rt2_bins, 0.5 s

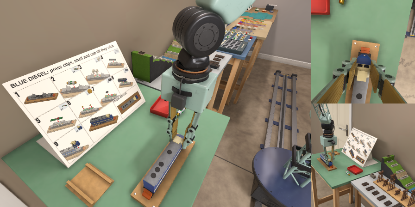R 669 -610 66, 1 0 -100, -1 100 0, 34. Camera 1024 -483 505, -66 -42 -62, -54 84 1

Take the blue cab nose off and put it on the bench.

0 126 128 171 128 128 128 214
